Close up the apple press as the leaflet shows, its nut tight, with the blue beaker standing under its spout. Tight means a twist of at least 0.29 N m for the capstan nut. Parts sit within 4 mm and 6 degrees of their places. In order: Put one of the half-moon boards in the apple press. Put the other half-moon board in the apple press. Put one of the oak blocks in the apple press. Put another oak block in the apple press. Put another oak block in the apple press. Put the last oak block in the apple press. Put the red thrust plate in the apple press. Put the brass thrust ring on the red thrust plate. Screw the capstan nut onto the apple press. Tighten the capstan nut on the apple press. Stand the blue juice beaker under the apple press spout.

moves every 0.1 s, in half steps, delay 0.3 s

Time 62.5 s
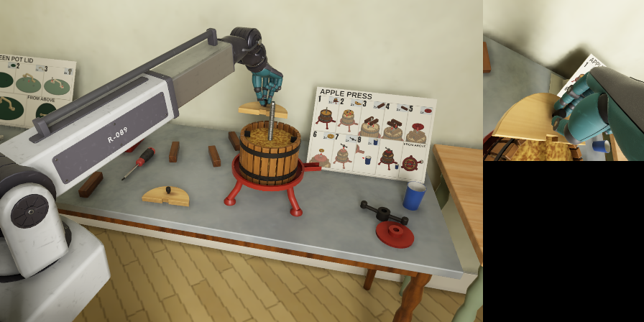C532 R520619525509599490558503582007t516536621i523559622m506558623r492528565l483531557e487573486

R505510492498502499500
R501504498
hold
hold
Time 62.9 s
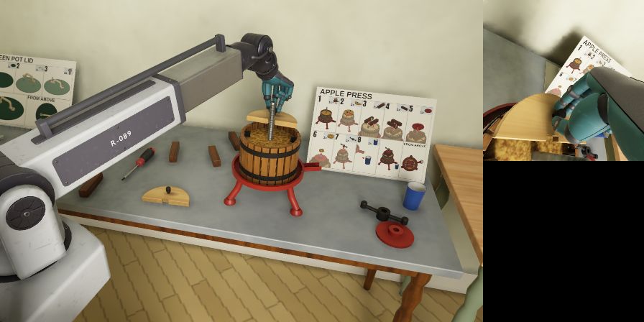C532 R525622516506599489561505579007t515536622i523559622m506558623r492529564l483531556e493574478

hold
R499506494492502497500
R499512487484502495500
R497514486481502493500
R497514486481502493500m500490495
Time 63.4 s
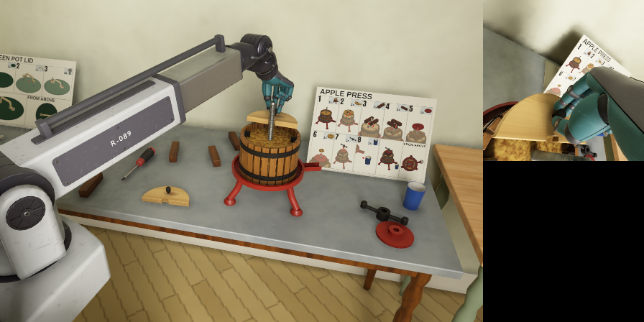C532 R525622516506599488562505578007t515536622i523559622m506558623r492529564l483531556e493575478

R498516492489502495500
R499518497
R500516500501500498500
R499514502504496498500
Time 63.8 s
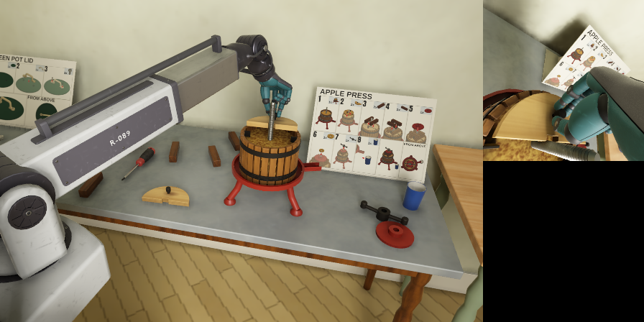C532 R525624513511596476564512576007t515536622i523559622m506558623r492529564l483531556e490576481

R493510503506484499500
R489506502506472499500
R494508498509480501500
R500512496511494505500
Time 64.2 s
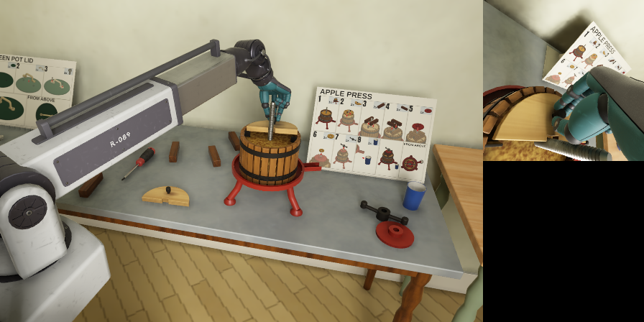C532 R525628512513596476563511577007t515536622i523559622m506558623r492529564l483531556e489579481

R502514497511502505500
R503514495511508505500i499495499
R504512493511508505500
R503510495508506503500
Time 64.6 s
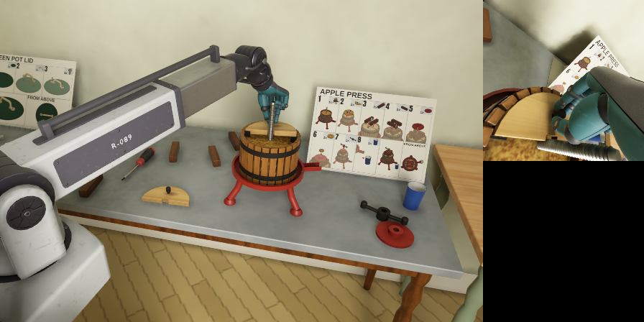C532 R523629512514598483553507585007t515536622i523559622m506558623r492529564l483531556e490581475

hold
R500504500502500501500
hold
hold
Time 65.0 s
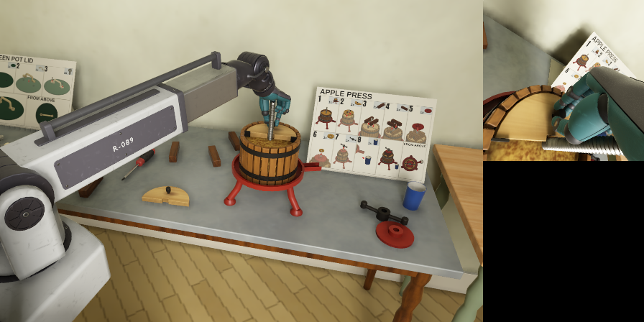C532 R524632512511599490557502582007t515536622i523559622m506558623r492529564l483531556e490584472

Rt500511496i500496499m499492497r500500499
Rt500504499i500499500m500497499
Rt500499500i500501500m500501500r499500500
Rr499500500
Ri499501500m500501499r500500499
Rt500499499i500501500r500500499
Rt500497500i500503501m500503500
Rt500493500i500508501m500507500r500500503l500499504
